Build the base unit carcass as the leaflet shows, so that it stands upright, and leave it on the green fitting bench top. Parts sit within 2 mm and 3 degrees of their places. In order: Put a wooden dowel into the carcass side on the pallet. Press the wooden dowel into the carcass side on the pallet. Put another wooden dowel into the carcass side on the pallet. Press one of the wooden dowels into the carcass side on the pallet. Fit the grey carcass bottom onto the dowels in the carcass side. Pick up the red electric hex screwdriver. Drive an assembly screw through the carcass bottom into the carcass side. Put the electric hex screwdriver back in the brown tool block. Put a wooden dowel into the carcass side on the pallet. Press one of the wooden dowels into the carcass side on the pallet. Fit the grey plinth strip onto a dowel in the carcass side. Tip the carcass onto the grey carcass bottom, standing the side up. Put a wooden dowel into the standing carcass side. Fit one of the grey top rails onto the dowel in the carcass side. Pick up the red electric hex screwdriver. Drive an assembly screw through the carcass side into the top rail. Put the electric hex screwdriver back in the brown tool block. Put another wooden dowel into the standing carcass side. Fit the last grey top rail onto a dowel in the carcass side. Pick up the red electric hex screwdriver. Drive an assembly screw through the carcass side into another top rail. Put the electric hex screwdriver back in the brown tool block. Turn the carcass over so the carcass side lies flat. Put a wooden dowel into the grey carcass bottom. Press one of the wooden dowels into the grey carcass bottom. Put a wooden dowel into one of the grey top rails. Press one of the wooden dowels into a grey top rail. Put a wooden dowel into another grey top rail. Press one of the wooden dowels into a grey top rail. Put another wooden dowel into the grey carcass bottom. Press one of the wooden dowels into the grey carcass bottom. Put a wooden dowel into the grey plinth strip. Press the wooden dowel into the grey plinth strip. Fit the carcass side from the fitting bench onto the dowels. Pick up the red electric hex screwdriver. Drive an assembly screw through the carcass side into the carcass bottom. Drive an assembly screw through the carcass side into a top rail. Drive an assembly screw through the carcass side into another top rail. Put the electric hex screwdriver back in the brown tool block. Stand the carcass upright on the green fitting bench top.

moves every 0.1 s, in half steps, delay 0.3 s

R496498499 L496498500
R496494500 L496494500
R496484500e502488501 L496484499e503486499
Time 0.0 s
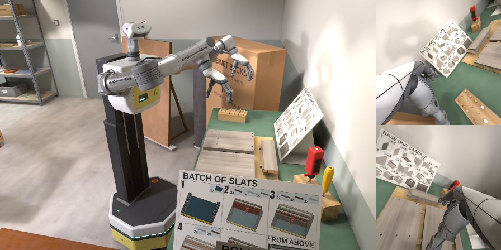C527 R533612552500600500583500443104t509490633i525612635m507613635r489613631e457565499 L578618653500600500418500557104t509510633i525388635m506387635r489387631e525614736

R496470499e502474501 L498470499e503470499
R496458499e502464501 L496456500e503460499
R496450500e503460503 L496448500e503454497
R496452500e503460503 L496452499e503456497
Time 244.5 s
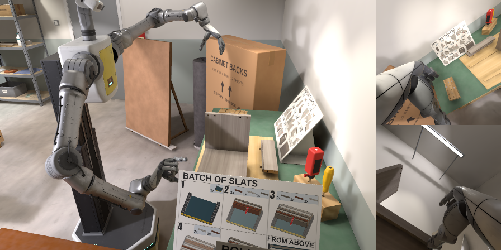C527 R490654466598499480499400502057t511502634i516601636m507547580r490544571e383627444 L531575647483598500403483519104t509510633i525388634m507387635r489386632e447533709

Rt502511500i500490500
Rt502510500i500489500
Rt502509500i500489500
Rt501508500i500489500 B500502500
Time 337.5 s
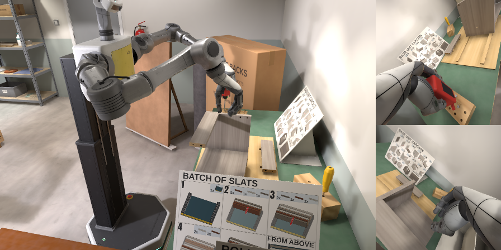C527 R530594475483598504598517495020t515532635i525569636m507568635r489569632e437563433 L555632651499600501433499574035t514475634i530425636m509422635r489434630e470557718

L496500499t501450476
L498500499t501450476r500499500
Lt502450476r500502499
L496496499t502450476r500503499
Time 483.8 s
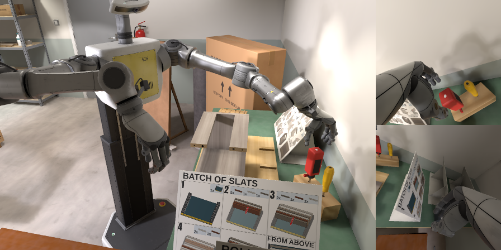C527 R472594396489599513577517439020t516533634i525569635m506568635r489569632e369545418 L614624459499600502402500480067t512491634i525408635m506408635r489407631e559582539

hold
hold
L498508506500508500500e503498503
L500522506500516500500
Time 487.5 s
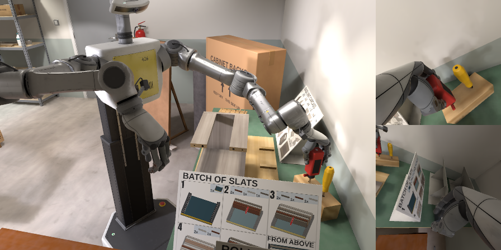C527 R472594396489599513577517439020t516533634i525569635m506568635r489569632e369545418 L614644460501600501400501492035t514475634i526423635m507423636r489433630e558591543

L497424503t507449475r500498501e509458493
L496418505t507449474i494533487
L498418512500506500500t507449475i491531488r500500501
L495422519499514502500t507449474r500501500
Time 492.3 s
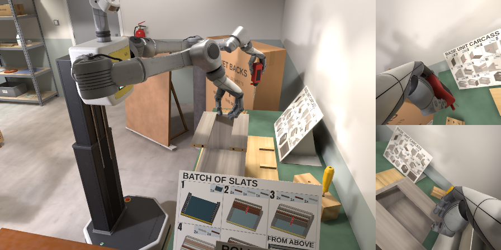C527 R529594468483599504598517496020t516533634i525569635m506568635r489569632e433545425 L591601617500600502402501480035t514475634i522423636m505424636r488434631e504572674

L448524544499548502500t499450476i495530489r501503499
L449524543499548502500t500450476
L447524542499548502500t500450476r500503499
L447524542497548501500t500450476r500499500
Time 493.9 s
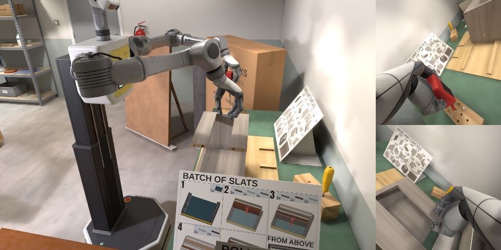C527 R529594469483599504598517496020t516533634i525569635m506568635r489569632e433545425 L561619642500600500432500574035t514475634i528424636m507423636r489431632e470565709

L497532501t501450476
L497532501t501450476r500501500
L498526499499500502500t501450476r500501500
L496520499t501450476i494531488
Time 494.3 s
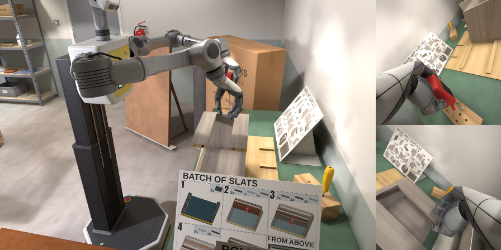C527 R529594469483599504598517496020t516533634i525569635m506568635r489569632e433545425 L561623643499600499432500574035t514475634i528424636m507423636r489435630e471567709

L496512499t501450476r500498501
Lt501450476r500497501
Lt501450476
L496496499t501450476i496532488
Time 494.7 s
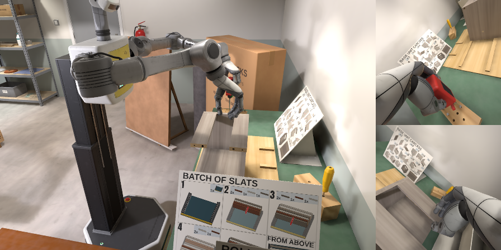C527 R529594469483599504598517496020t516533634i525569635m506568635r489569632e433545425 L561629643498600499433499574035t514475634i527423636m506423636r489435630e471570709

Lt501450476r500501500
Lt501450476r500502499
L497500497t501450476i494531488r500501499
L497502497t501450476r500498500
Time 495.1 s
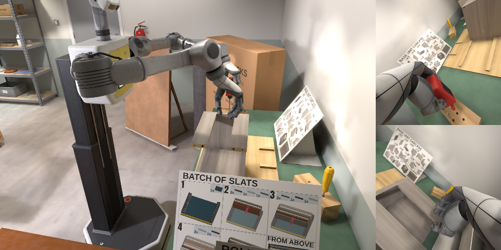C527 R529594469483599504598517496020t516533634i525569635m506568635r489569632e433545425 L561629643498600499432499574035t514475634i528424636m507423636r489433631e471570709

L496504499t501450476r500499500
L496502499t502450476r500503499
L496500499t502450476i493531488r500505499
L498500499t502450476
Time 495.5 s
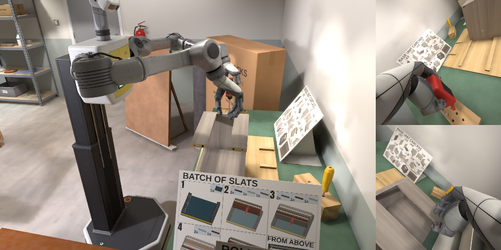C527 R529594469483599504598517496020t516533634i525569635m506568635r489569632e433545425 L561630642498600499432499574035t514475634i529424636m507423636r489433630e471571708

L498500499t502450476r500497501
Lt502450476r500493502
L496498499t502450476
L496500499t502450476r500501500
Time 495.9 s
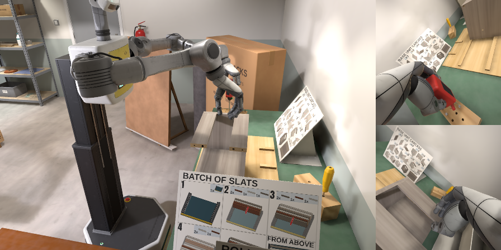C527 R529594469483599504598517496020t516533634i525569635m506568635r489569632e433545425 L561631642498600499432499574035t514475634i528424636m507423636r489437629e471571708

L496502499t502450476r500507498
Lt502450476r500506498
L498500499t503450476r500498501
L498502499t503450476r500494502
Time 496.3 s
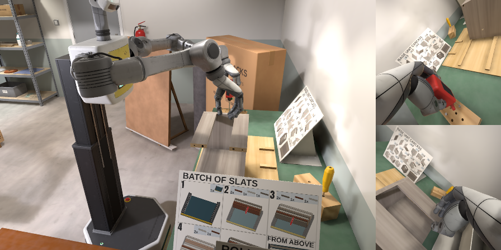C527 R529594469483599504598517496020t516533634i525569635m506568635r489569632e433545425 L561632642498600499432499574035t514475634i528424636m507423636r489435630e471572708

L496504499t503450476
L496506500t503450476
Lt503450476i494532487r500503499
L497506501500500500500t503450476
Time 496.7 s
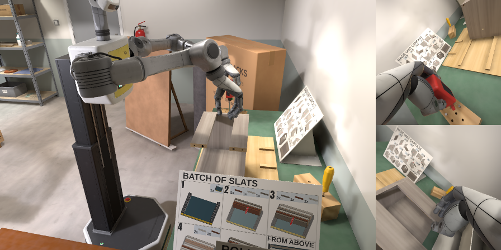C527 R529594469483599504599517496020t516533634i525569635m506568635r489569632e433545425 L561632642498600499432499574035t514475634i528424636m507423636r489432631e472572708

Lt503450476
L497504501t503449476r500499500
L496502500t504449476m499520492r500497501
L496500500t504449476r500498500
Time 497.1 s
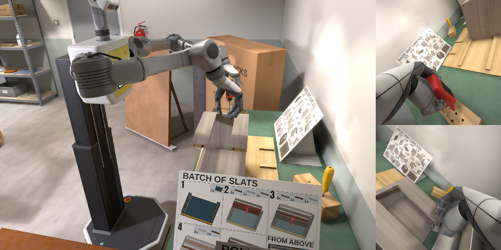C527 R529594469483599504599517496020t516533634i525569635m506568635r489569632e433545425 L561632642498600499432500574035t514475634i530425635m507424636r489435630e471572708

L497498501t504449476r500502499
Lt504449476
Lt504449476i491532487r500505499
L496498499t505449476r500502500
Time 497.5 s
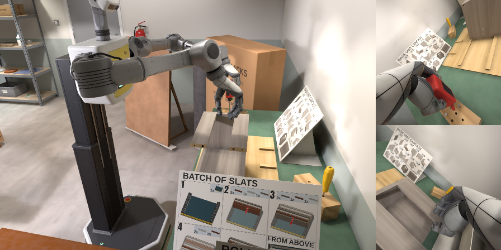C527 R529594469483599504598517496020t516533634i525569635m506568635r489569632e433545425 L561632642498600499432499574035t514475634i530425635m508423636r489433630e471572708

Lt505449476r500498501
Lt505449476r500493502
Lt505449476m500520492
Lt504450476r500494502
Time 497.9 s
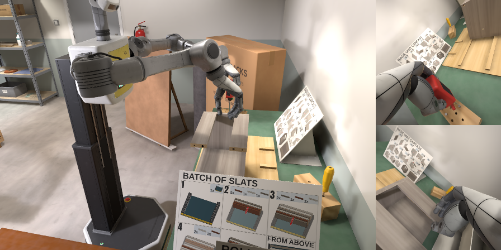C527 R529594469483599504598517496020t516533634i525569635m506568635r489569632e433545425 L561632642498600499432499574035t514475634i521423635m506424636r488437630e471572708

Lt504450476r500496501
Lt504450476
Lt504450476
L496496499t504450476
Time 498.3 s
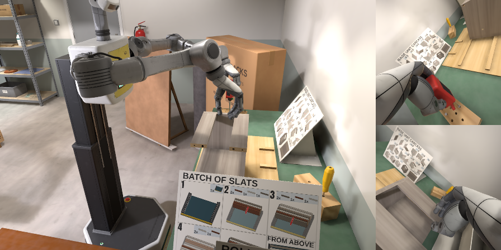C527 R529594469483599504598517496020t516533634i525569635m506568635r489569632e433545425 L561632642498600499432499574035t514475634i521423635m506424636r488436630e471572708

L496494499t503450476
L498492499t503450476
L498490499t503450476
L498486499t503450476
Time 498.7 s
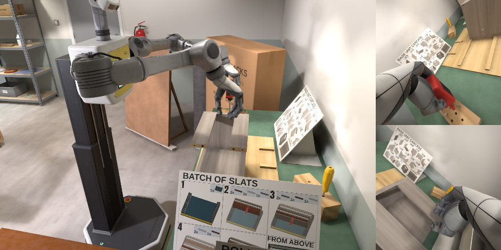C527 R529594469483599504598517496020t516533634i525569635m506568635r489569632e433545425 L561632642498600499432499574035t514475634i520423635m506424636r488436630e471572708

L496484499t503450476
L496484499t502450476
L496484499t502450476
L498484499t502450476
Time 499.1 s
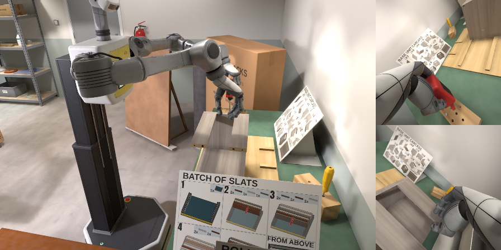C527 R529594469483599504598517496020t516533634i525569635m506568635r489569632e433545425 L561631642498600499432499574035t514475634i520423635m506424636r488436630e471571708

L497484501t502450476
Lt502450476
Lt501450476
Lt501450476
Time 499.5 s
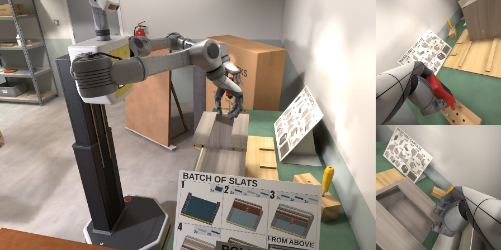C527 R529594469483599504598517496020t516533634i525569635m506568635r489569632e433545425 L561628642498600499432500574035t514475634i520423635m506424636r488436630e471570709

Lt501450476
R498500499t500498500i500502500m500502500r500502500 L496492499t501450476
R512510502505506491500t499495500i500505500m500505500r500505500 L496476499t501450476
R530524505513514484500t499492500i500508500m500509501r500508500 L497454497t500450476
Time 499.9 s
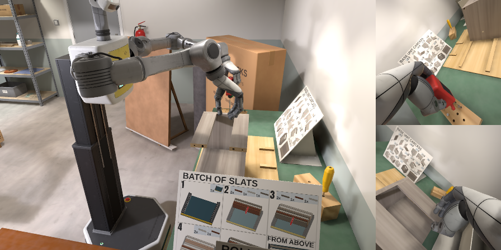C527 R529594469483599504598517496020t516533634i525569635m506568635r489569632e433545425 L561628642498600499432500574035t514475634i520423635m506424636r488436630e471570709

R543534506517520479500t498490500i500510500m500511501r500510500 L498446489t500450476
R548540508518522477500t498489500i500511500m500511500r500511500 L499446476500498500500t500450476
R540534507514518480500t498489500i500511500m500511500r500511500 L499452448500492500500t500450476
R526524504510514485500t498489500i500511500m500511500r500511500 L498458422500490500500t500450476
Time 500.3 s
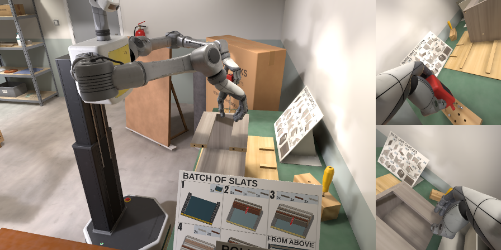C527 R536599471494599513599508488036t514525634i525577635m506577636r489577632e434550425 L561621642498600499432500574035t514475634i520423635m506424636r488436630e471567709

R512512502506508490500t498489500i500511500m500511500r500511500 L499458408500490500500t499450476
Rt498489500i500511500m500511500r500511500 L499456403499488497500t499450476
Rt499491500i500509500m500509500r500509500 L498456400499488497500t499450476
Rm500505500 L498458400498488499500t499450476e561510442
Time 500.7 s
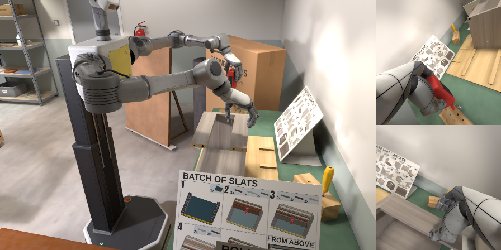C527 R544605472506598521597498478063t512512634i525591636m507591636r489591632e435556425 L562612626498600499428499569035t514475634i520423635m506424636r488436630e479568704

L499456403500488500500t499450476e564500435
L499458403500488500500t498450476
L497458402499490497500t498450476
L498456400499490497500t498450476
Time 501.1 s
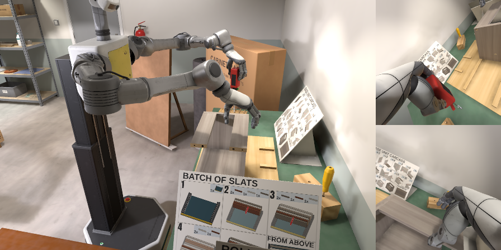C527 R544605472507598521597498478080t511503634i525599636m507599636r489600632e435557425 L562603605498600498421499562035t514475634i520423635m506424636r488436630e491569692

L499456403500488500500t498450476
L498456405500488500500t498450476
L498458405498488499500t497450476
L499458403499488497500t497450476
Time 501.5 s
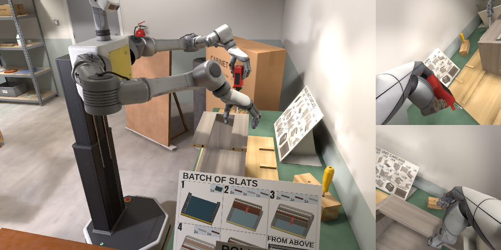C527 R544605472507598521597498477081t511503634i525599636m507599636r489600632e435557425 L563594583498600498416500554035t514475634i520423635m506424636r488436630e504568675

L498458405501488498500t497450476
L498456405501488498500t497450476
L499458409498490499500t497450476e522470405
L498462418498490499500t497450476e515468411
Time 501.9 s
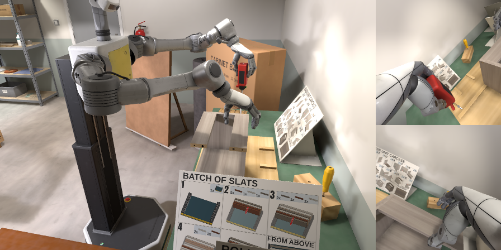C527 R544605472507598521597498477081t511503634i525599636m507599636r489600632e435557425 L563586561499600498411500546035t514475634i520423635m506424636r488436630e513565654

L498470439499492497500t497450476
L498478461499496497500t497450476
L498488484498498499500t497450476
L496494499t497450476
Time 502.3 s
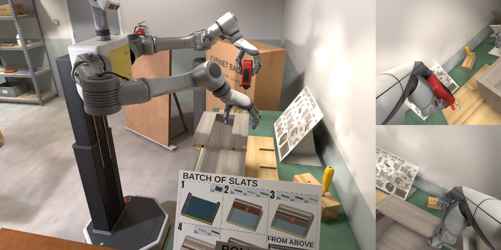C527 R544605472507597521597498477081t511503634i525599636m507599636r489600632e435556425 L564578543499600498408500539035t514475634i520423635m506424636r488436630e517558636

Lt497450476m500521491
Lt497450476
Lt497450476
Lt497450476
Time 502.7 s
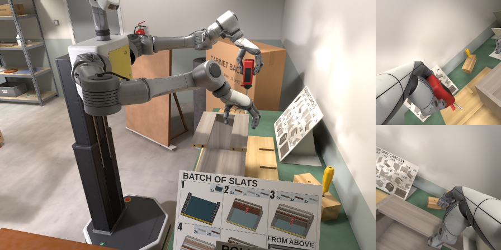C527 R544605472507597521597498478081t511503634i525599636m507599636r489600632e435556425 L564577540499600497408500538035t514475634i520423635m506424636r488436630e517557633

L499496504t497450476
L500496506t497450476
Lt497450476
L496496505t497450476
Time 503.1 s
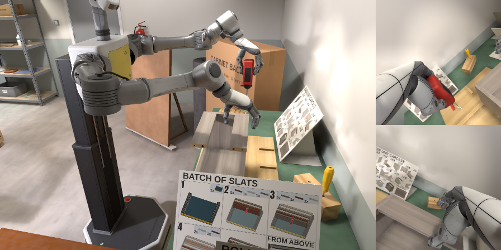C527 R544605472507597521597498478081t511503634i525599636m507599636r489600632e435556425 L564577540499600497408500538035t514475634i520423635m506424635r488436629e517557633

Lt497450476
Lt497450476
R499508504 Lt497450476
R501530509 Lt497450476
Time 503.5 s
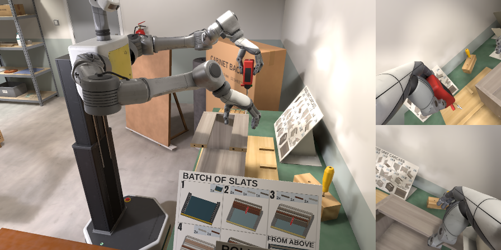C527 R544605472507597521597498478081t511503634i525599636m507599636r489600632e435556425 L564577541499600497408500538035t514475634i520423635m506424635r488436629e517557633

R501544513 Lt497450476
R499544513 Lt497450476
R498538512 Lt497450476
R498528510 Lt497450476
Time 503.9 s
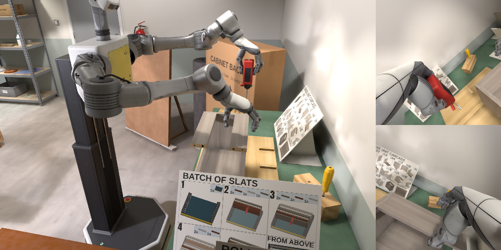C527 R544610473507597521597498478081t511503634i525599636m507599636r489600632e436560425 L564577541499600497408500538035t514475634i520423635m506424635r488436629e517557633

R499520508 Lt497450476
R498508506 Lt497450476
Lt497450476
Lt497450476
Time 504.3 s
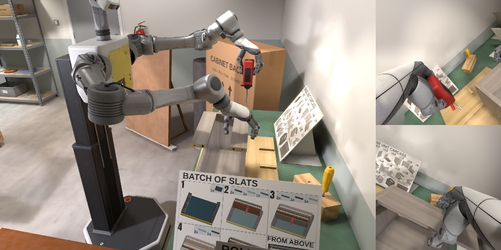C527 R544618475507597521597498478081t511503634i525599636m507599636r489600632e437564426 L564577541499600497408500538035t514475634i520423635m506424635r488436629e517557633

Lt497450476
Rt500501500i500498500m500497500r500498500 Lt497450476
Rt501503500i500496500m500495500r500496500 Lt497450476
Ri500496500 Lt497450476
Rt501503500i500496500m500495500r500496500 Lt497450476
Rt501503500i500496500m500495500r500496500 Lt497450476
Rt501504500i500496500m500495500r500496500 Lt497450476
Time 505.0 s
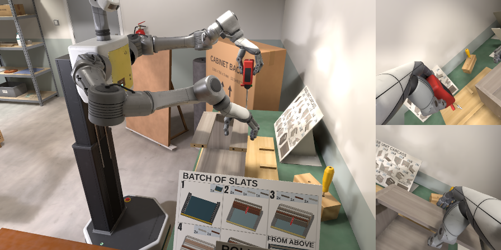C527 R544618475507597521597498478076t511504634i525597636m507596636r489598632e437565426 L564577541499600497408500538035t514475634i520423635m506424635r488436629e517557633

Ri500496500m500495500r500496500 Lt497450476
Rt501504500i500496500m500495500r500496500 Lt497450476
Rt501504500i500495500m500495500r500495500 Lt497450476
Rt501504500i500495500m500500499r500495500 Lt497450476m500520492
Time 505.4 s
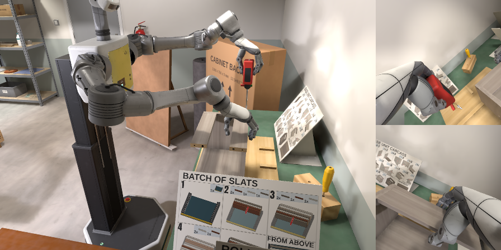C527 R544618475507597521597498478067t512508634i525592636m507590636r489593632e437565426 L564577541499600497408500538035t514475634i520423635m506424635r488436629e517557633

Rt501504500i500495500m500501500r500495500 Lt497450476
Rt501504500i500501500r500495500 Lt497450476
Rt501504500r500500499 Lt497450476
Rt501517498i499490499m500494499r500497499 Lt497450476
